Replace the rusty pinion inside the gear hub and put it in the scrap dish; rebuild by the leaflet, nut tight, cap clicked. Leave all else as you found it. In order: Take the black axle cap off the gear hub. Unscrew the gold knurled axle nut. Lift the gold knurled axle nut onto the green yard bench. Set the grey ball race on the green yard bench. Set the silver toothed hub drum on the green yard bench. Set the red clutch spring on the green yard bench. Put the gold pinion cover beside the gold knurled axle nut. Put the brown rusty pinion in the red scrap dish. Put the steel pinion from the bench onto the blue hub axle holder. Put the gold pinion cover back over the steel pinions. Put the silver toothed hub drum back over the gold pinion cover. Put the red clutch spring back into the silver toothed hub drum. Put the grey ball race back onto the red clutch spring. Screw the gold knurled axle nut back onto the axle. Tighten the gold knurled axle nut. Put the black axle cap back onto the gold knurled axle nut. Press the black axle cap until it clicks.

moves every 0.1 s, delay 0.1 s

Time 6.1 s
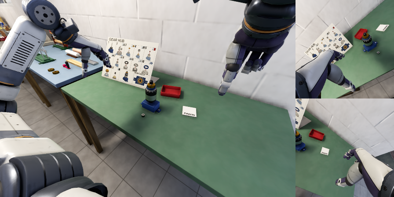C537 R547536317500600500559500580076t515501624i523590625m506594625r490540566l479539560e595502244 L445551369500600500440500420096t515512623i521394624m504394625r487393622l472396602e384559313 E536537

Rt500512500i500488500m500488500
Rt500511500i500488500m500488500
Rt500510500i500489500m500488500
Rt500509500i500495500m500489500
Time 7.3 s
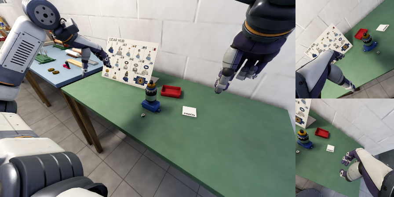C537 R542539314485599495560513579016t516532623i523563624m506564624r490540565l478539558e597502242 L445551369500600500440500420096t515512623i521394624m504394625r487393622l472396602e384559313 E536537

R482507488493504518500e505500493
R480505486492505521500e506500492
R478503485491507523500e507500491
R476499484490509525500e507499490
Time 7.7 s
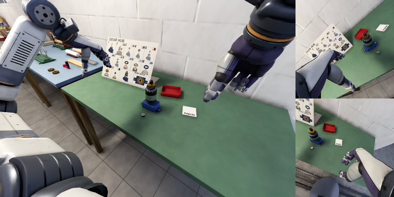C537 R534541309460591489559535573027t515526625i523567625m506568625r490540566l478539559e599502239 L445551369500600500440500420096t515512623i521394624m504394625r487393622l472396602e384559313 E536537

R475496484489511526500e507500489
R474491484488512528500e508501489
R475487485486514530500e508501488
R476481487484515531500e508501488
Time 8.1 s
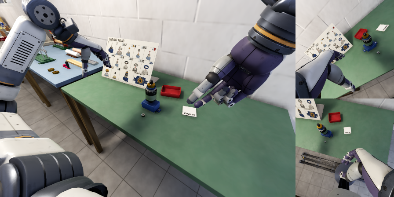C537 R522539302429568485550565557027t515525625i523567625m506568625r490540566l478539559e602502235 L445551369500600500440500420096t515512623i521394624m504394625r487393622l472396602e384559313 E536537

R478476489482517532500e508501487
R480471492480519533500e509501487
R485467497478521534500e509502486
R490464501477522534500e509503486
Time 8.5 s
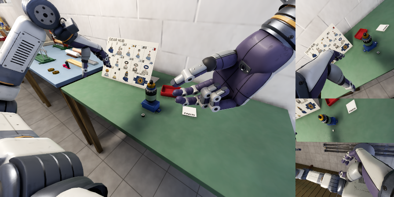C537 R512528298404527494524593528027t515525625i523567625m506568625r490540566l478539559e605502230 L445551369500600500440500420096t515512623i521394624m504394625r487393622l472396602e384559313 E536537

R496462506474523535500e509503485
R503460510472523536500e509503484
R511461515470524537500e509504484
R520461521470525538500e510506483
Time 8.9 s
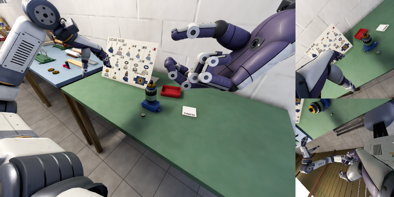C537 R509511301405482525479598492027t515525625i523567625m506568625r490540566l478539559e608503224 L445551369500600500440500420096t515512623i521394624m504394625r487393622l472396602e384559313 E536537

R531461527469527540500e512508483
R544462532468529543500e514511482
R558467534468532545500e515514481
R567478532469532545500e516517481
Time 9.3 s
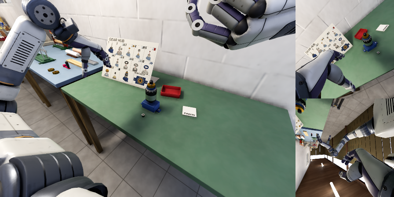C537 R523494313442458570425561474027t515525625i523567625m506568625r490540566l478539560e612505216 L445551369500600500440500420096t515512623i521394624m504394625r487393622l472396602e384559313 E536537

R573491526469531544500
R576505520469529542500
R577516511469527540500
R578526502471527538500e513521477
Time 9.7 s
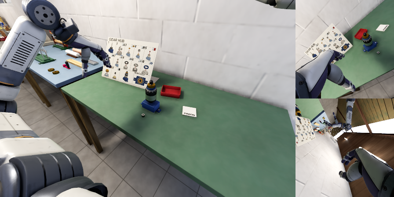C537 R554490326502480598400498501027t515525625i523567625m506568625r490540566l478539560e618512209 L445551369500600500440500420096t515512623i521394624m504394625r487393622l472396602e384559313 E536537

R579532493472527535500e514526476
R579539484473526532500e514529475
R577543475475525529500e511527471
R571547466475524527500e509527469
